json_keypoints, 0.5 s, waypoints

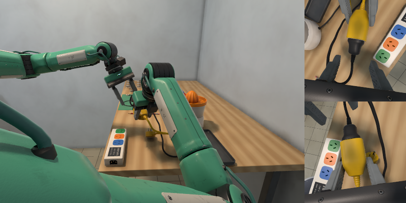R 552 142 122, 15 54 -83, 96 -27 0, 44. L 562 242 160, 24 -39 -89, -90 25 -35, 58. Camera 161 -339 388, 64 70 -32, 74 -67 2
{"right": {"points": [534.0, 77.2, 222.1, 521.5, 150.2, 122.5, 582.7, 132.9, 122.4]}, "left": {"points": [533.0, 288.0, 267.1, 526.5, 251.6, 146.4, 597.1, 231.9, 174.0]}}

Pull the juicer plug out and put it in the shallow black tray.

{"right": {"points": [533.8, 76.9, 222.0, 526.3, 148.7, 122.4, 578.1, 134.0, 122.5]}, "left": {"points": [544.4, 264.7, 231.1, 538.6, 229.3, 110.1, 609.0, 209.2, 137.9]}}
